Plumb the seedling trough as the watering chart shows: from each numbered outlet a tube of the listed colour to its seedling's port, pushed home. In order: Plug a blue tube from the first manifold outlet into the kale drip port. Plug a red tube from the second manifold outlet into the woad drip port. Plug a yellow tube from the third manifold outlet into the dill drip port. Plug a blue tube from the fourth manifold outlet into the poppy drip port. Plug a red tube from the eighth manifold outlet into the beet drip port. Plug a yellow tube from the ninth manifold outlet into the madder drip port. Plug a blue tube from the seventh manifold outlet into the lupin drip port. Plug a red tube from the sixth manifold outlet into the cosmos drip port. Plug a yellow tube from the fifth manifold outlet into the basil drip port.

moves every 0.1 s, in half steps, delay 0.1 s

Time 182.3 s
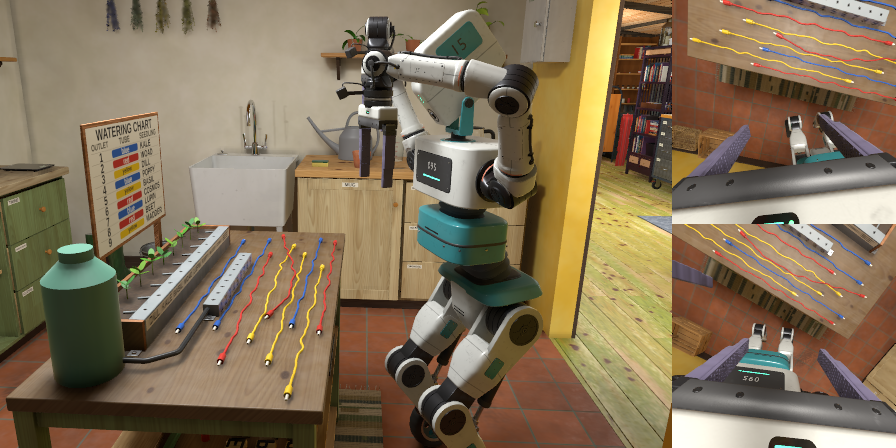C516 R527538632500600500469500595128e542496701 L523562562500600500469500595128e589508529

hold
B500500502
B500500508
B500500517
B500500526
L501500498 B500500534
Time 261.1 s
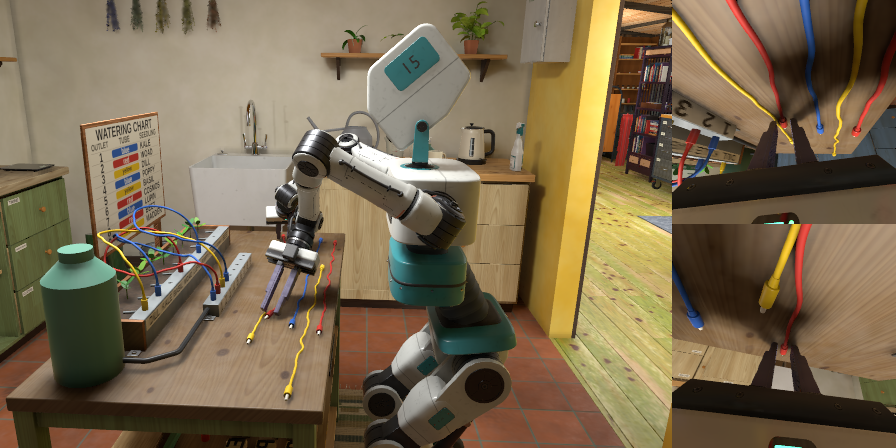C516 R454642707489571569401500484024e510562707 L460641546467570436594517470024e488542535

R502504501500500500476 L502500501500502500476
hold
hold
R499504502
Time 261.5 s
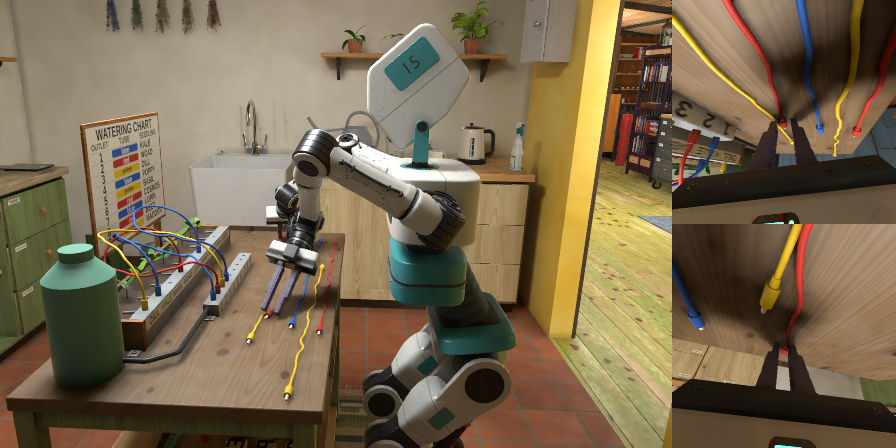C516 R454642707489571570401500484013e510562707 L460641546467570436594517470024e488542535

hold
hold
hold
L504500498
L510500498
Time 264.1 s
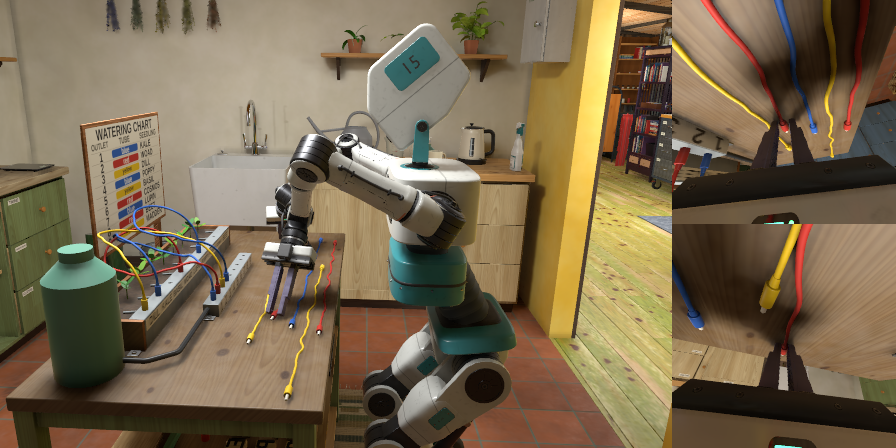C516 R454642707489571570401500484012e510562707 L463642546481577439595500470014e487544529

hold
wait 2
R499494502 L500492500
R499480502 L500480500
R501460498497502500500 L500460500502498501500
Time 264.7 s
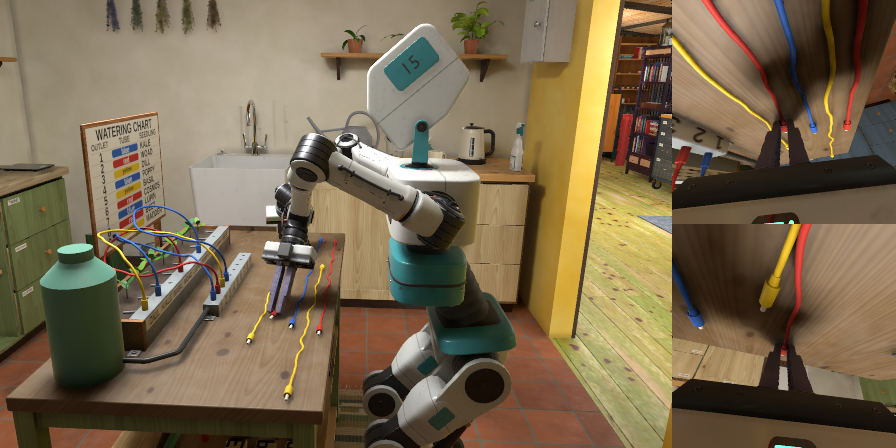C516 R454641707489571569401500484012e510562707 L463641546481577439595500469012e488544528

R503446497493504502500 L499444502506496499500e521464481
R505438497487508503500 L499436502513492500500
R508434494481512505500 L499436504521488499500
R508434491474516507500 L499436504527486499500
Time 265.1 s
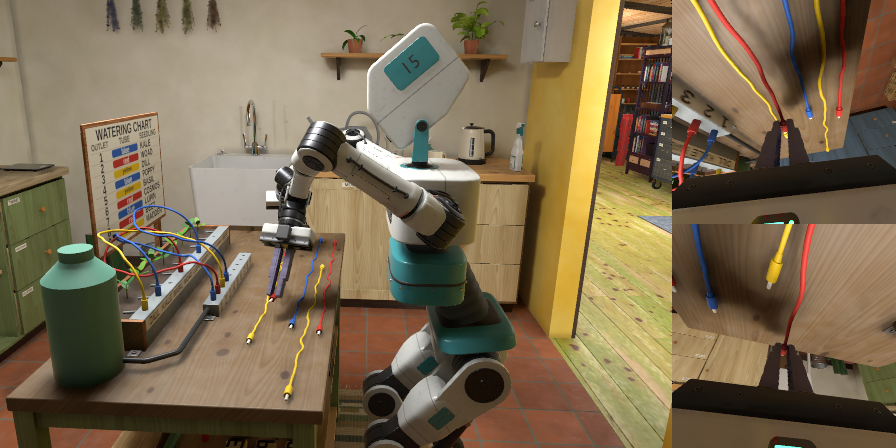C516 R455629706490576564401497488012e515558710 L463629546483581445596502474012e492537523

R509434489471516507500 L499436507530484498500
R509436489469516506500 L498436509530482498500
R509436489469518506500e531484512 L497436507530482498500e534486442
R507434488469518506500e528484510 L497434507531484500500e536488447
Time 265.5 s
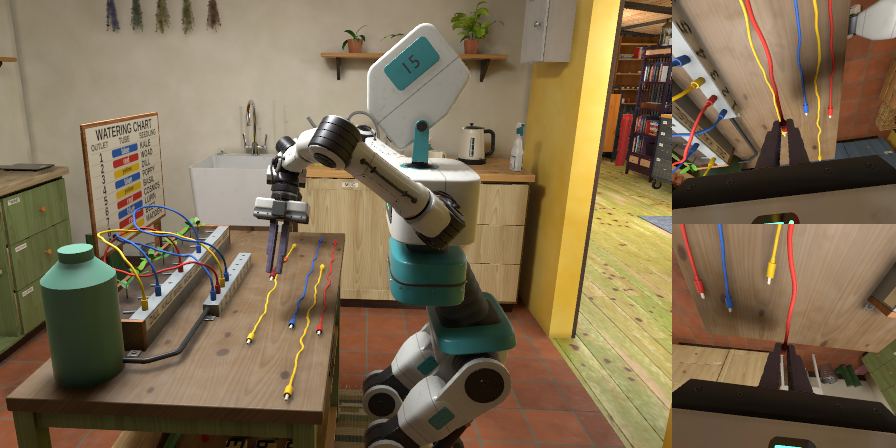C516 R457615704493588547400491502012e523555714 L463614548490592463599506487012e498533509

R507432488468518508500e525488510 L498434509531484500500e533492450
R507434488468518508500 L498434509531482500500e529498454
R507434488469516506500 L498434509533482498500e527502457
R507434488469516506500 L498432509533484498500e526502462
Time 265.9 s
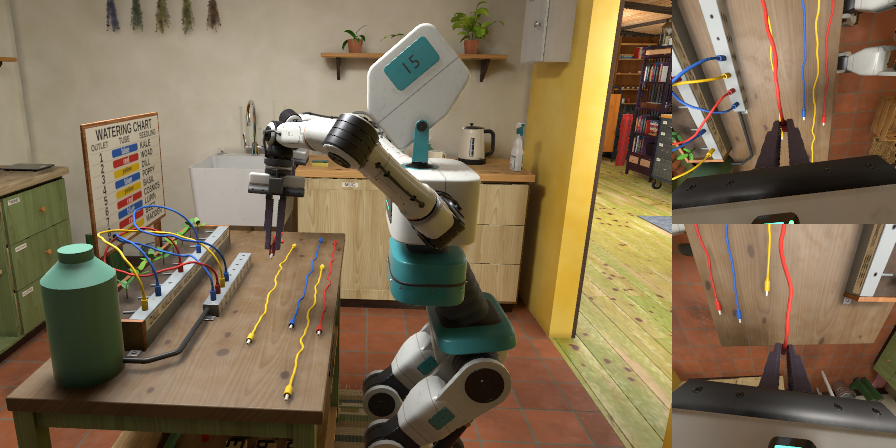C516 R458600701492597525402488518012e529552716 L462600550493599485600507501012e506531497

R507432488469518506500 L495432509531484500500e522502466
R504436485469518506500 L493436512531484500500e520504470
R497444485471518507500 L490444512531482500500e517508473
R487460481470518509500 L483460515530482501500e512512476
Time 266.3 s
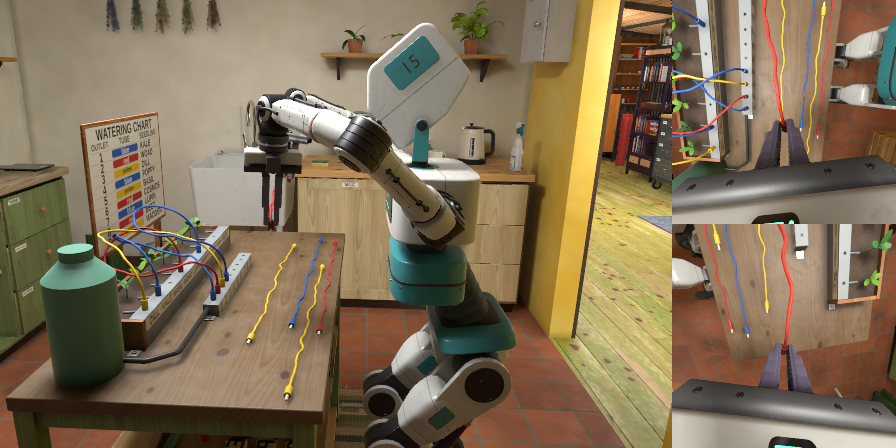C516 R459585698489599503407489534011e531550717 L461585552494599509599504515012e511531490

R475476477471520510500 L475476518529480503500e508516478
R463492475472522509500 L467492522529480503500e502518478
R456500472472522509500 L461502525529480506500
R454504471472522509500 L460504524529478506500
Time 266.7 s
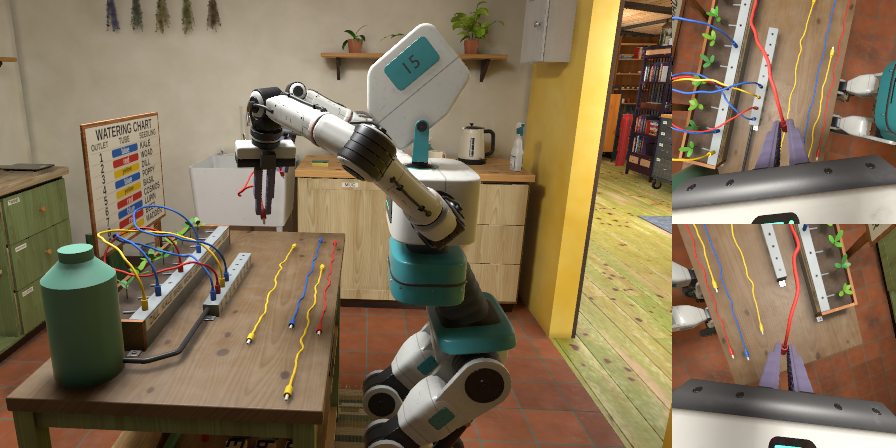C516 R453581693482597484414492550012e531550717 L455581556490595529595501531012e512535485

R456504472472522509500 L461504525529478506500
R456502472472524509500 L461504525529480506500
R455502473473524511500 L463502524529480506500
R455502473473522511500 L463502524529480506500
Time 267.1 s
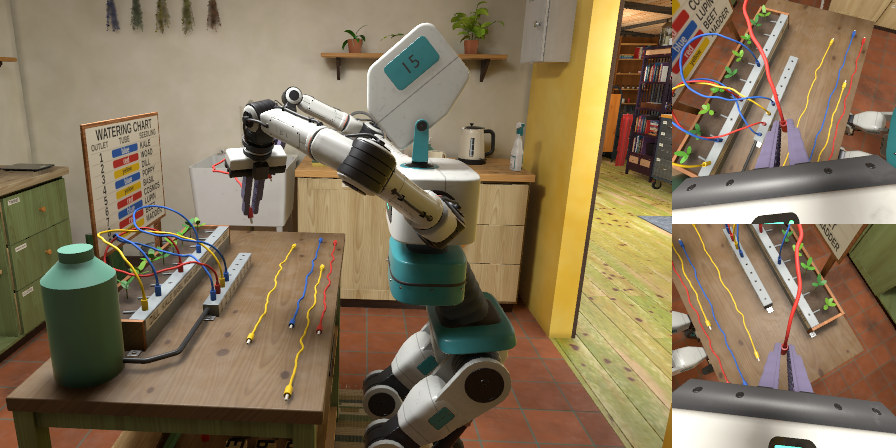C516 R443581687472591468424499565012e529553717 L446582562480586546589496545012e512540480

R455504476474522510500 L462504528527480504500e504518485
R452510479478520508500 L464512541525480505500e498510496
R453516485481518508500 L472520557519482505500e489504507
R449524492487516507500 L479530573513486506500e480494522
